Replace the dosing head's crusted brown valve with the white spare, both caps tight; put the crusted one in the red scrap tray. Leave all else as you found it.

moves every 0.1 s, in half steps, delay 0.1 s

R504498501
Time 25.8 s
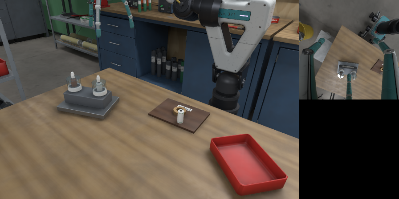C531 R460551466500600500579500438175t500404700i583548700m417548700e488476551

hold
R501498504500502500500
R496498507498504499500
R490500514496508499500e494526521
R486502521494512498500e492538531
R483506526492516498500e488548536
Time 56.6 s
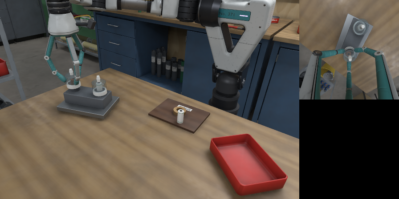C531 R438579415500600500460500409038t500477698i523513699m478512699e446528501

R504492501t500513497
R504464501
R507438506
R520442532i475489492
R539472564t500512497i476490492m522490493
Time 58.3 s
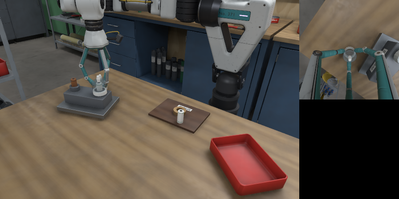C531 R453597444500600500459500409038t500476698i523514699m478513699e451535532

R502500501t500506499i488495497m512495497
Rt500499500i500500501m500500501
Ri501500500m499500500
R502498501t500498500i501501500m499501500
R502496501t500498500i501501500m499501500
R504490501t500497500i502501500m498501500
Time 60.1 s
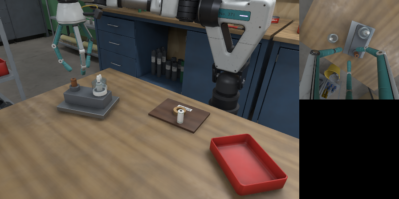C531 R442573421501600501450501413054t500467699i528517699m471516699e446526506

R488508474
R497504489
hold
hold
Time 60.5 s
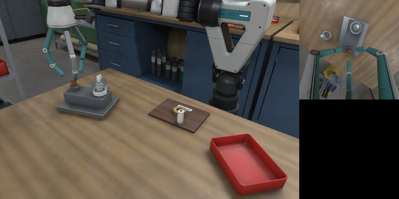C531 R438575415500600501448501414054t500467699i528517699m471516699e446526500

R504514501500502500500t500502500i498499500m502499500
R504530501t500504500i496498500m504498500
R502538501500502500500t500504500
R502532501t500504500i496497500m504498500
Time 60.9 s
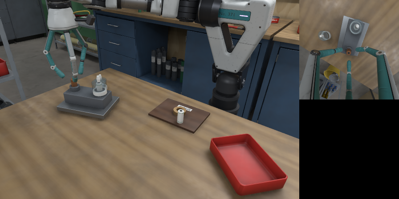C531 R438577415500600500448501415050t500469699i527516699m473515699e446527500

R502518501t500504500i496497500m504498500
Rt500504500
Rt500506499i492496498m508496498
Rt500501500i499500500m501499500
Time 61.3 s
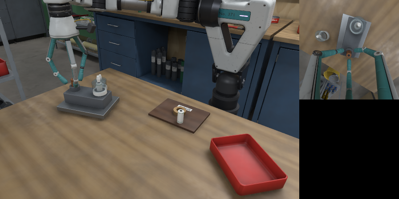C531 R438582415500600500447500415039t500474699i522512699m478513699e445529501

Rt500505499i493496499m506496499
Rt500501501i500500501m499500501
Rt500503501i497498501m502499501
Rt500503501i498499501m502499501
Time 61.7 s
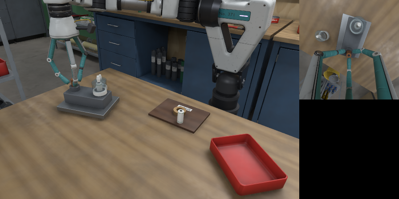C531 R438582415500600500447500415027t500479699i516509698m483510698e445529501

Rt500505500i497498500
Rt500505500i496497500m504498500
Rt500505500i496497500m504498500
Rt500505500i496498500m504498500
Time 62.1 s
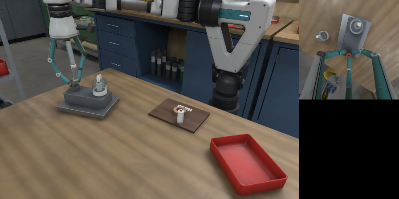C531 R438582415500600500447500415020t500484699i514508699m485509699e445529501

Rt500501500i495498500m504498500
Rt500502499i498499499m501499499
Rt500506498i493496497m506496498
Rt500511496i488493494m512494495
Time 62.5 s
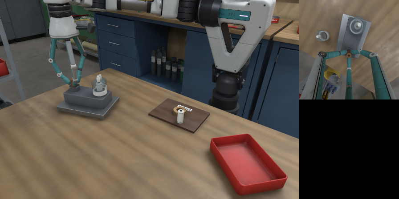C531 R438582415500600500447500415016t500485700i511507700m487507700e445529501

Rt500512496i486491494m514492494
R504492501
R504466499
R509438496500498500500
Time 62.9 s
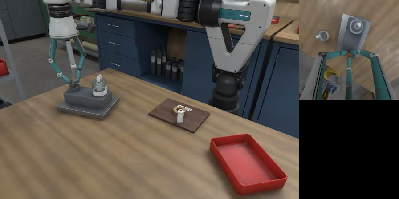C531 R438582415500600500447500415013t500487699i511506699m488507699e445529501

R534418482500494500500
R563420465500490500500
R592438448500486500500e506460444
R607458437500484500500e509458440
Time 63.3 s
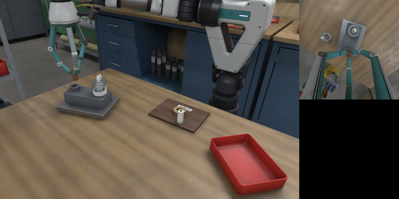C531 R443570412501600500450500414013t500487699i511506699m488507699e446524497

R615476433500482500500e511464433
R617486431500480500500e512478429
R617496431500478500500
R617500431500478500500
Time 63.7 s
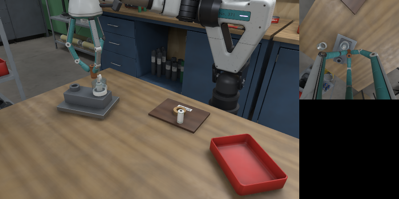C531 R461565401500600500459500409013t500487699i511506699m488507699e448518485

R617506433500476500500
R617508431500476500500
R617510431498474499500
R617512431498474499500e535496412
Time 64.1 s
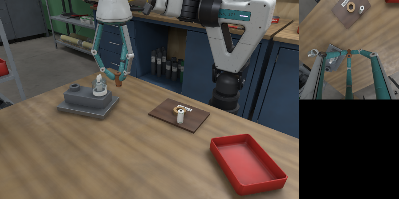C531 R481566390500600501472501404013t500487699i511506699m488507699e452516469

R617514433498474499500t500510497m514493495e539498413
R617516433500474500500e546498411
R617518433501474498500e551506410
R615520433501476498500e557506409
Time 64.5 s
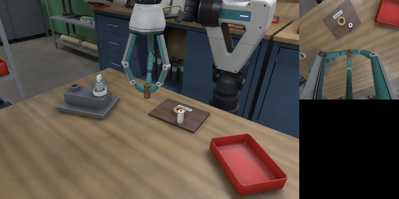C531 R501569378500600500488500401013t500487699i511506699m488507699e459515453

R615522433498476499500
R615522433498476499500
R615524433498476499500
R615526433498478499500
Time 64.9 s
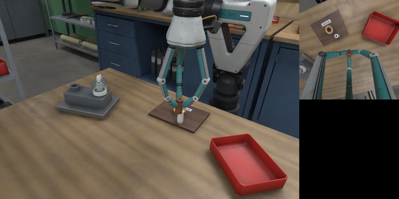C531 R521573366500600501503501400013t500487699i511506699m488507699e471516437

R614530435498480499500
R612532436498482499500
R604532441498484499500
R592532448498488499500
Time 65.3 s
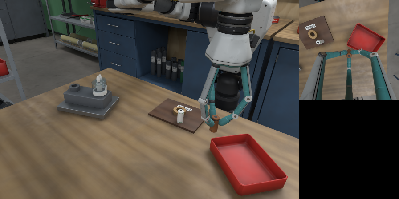C531 R541578354500600501515501401013t500487699i511506699m488507699e485518423

R573530459498490501500
R553528471
R531518483498496499500
hold
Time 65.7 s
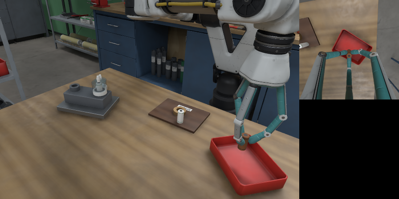C531 R554583346500600500522500402013t500487699i511506699m488507699e498521414

hold
hold
hold
hold
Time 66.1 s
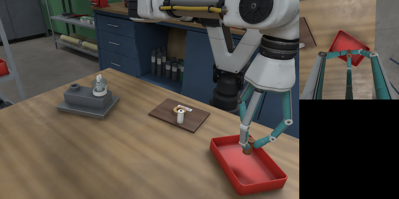C531 R556585345500600500523500403013t500487699i511506699m488507699e499521414

R500500500
R499500502
hold
hold
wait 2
